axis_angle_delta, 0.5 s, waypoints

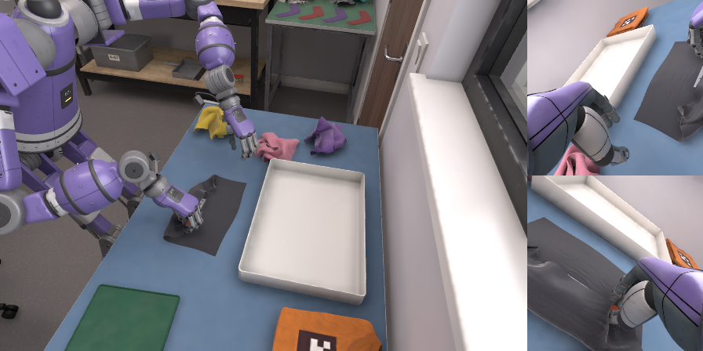R 473 -190 18, 2 0 -100, 100 -2 2, 8, tips 15 37 124, 21 60 126, 3 60 125, -12 53 122. L 545 62 88, 0 0 -100, -82 57 1, 39, tips 14 -20 124, 21 -74 125, 4 -74 125, -13 -75 122. Base. Camera 790 -712 762, -15 71 -69, 97 24 3

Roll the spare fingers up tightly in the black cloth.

right position: -0.2 -0.1 0.1; rotation: -0.02 -0.02 1.00 1.8; gripper: 0.0; thumb: 0.3 2.6 -1.1; index: -0.1 -1.5 -0.6; middle: 0.1 -0.9 -0.3; ring: 0.0 0.0 0.0
left position: 0.0 0.0 0.0; gripper: 4.0; thumb: 0.0 0.0 0.0; index: 0.0 0.0 0.0; middle: 0.0 0.0 0.0; ring: 0.0 0.0 0.0
base: 0.0 0.0 0.0
